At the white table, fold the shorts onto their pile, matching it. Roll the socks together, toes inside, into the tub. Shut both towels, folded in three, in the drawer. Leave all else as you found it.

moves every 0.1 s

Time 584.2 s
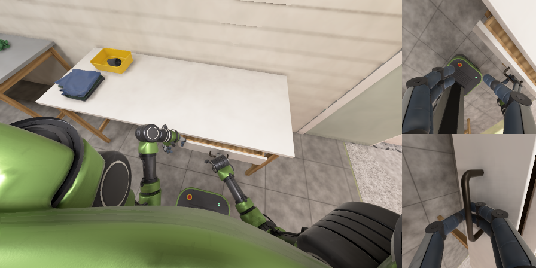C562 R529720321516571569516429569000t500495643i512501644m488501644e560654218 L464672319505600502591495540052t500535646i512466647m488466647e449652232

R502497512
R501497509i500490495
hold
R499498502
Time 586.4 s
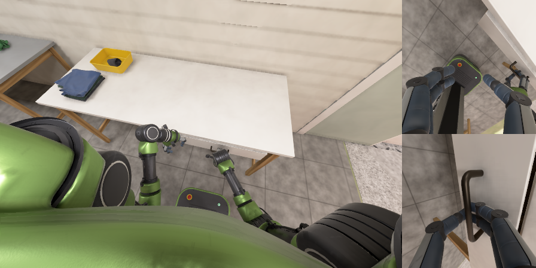C562 R531720330516570570516428568000t500496643i512501644m488501644e557655224 L464672319505600502591495540052t500535646i512466647m488466647e449652232

R500497503
R500498503
R500498503
R499498502
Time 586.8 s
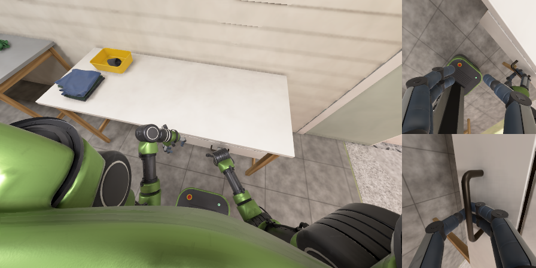C562 R532720331516570570516428568000t500496643i512501644m488501644e556655225 L464672319505600502591495540052t500535646i512466647m488466647e449652232

R499497502
R500497502
R500497503
R500498504
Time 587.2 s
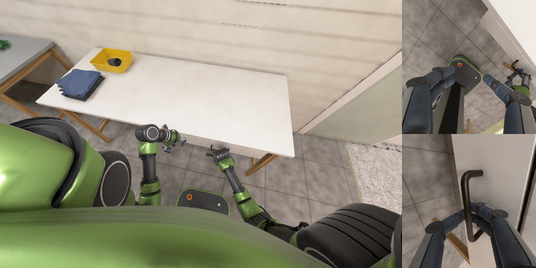C562 R532720332516570570516428568000t500495643i512501644m488501644e556655226 L464672319505600502591495540052t500535646i512466647m488466647e449652232

R500499499
R499498498
R499498497
hold
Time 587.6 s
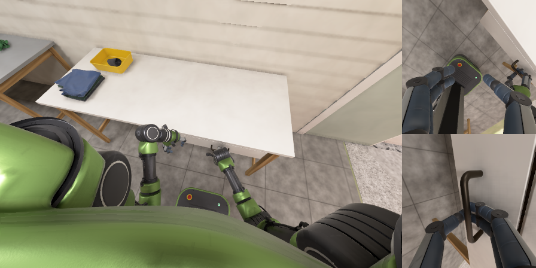C562 R532720332516570570516428568000t500496643i512501644m488501644e556655226 L464672319505600502591495540052t500535646i512466647m488466647e449652232

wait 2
R500499499
hold
Rt500515491
Ri500491495m500491495
hold
Rt500510493i500495496m500495496 Lt500509500i500491500m500491500
Rt500497499i500507500m500507500 Lt500517500i500483500m500483500
Rt500482502i500519502m500519502 Lt500524500i500476500m500475500
